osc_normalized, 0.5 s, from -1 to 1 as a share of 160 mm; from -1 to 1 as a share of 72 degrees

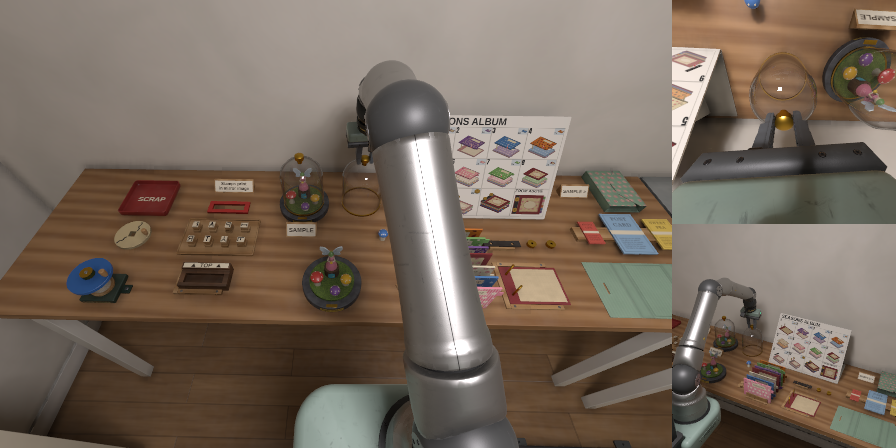R 708 68 180, 17 2 -99, -11 99 0, 25. Base. Head 0 52. Camera 8 150 767, 62 0 -78, 0 -100 0

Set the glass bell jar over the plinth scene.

[-0.008, 0.002, 0.136, -0.002, 0.000, 0.000, 0.72, 0.000, 0.000, 0.000, 0.000, 0.000]
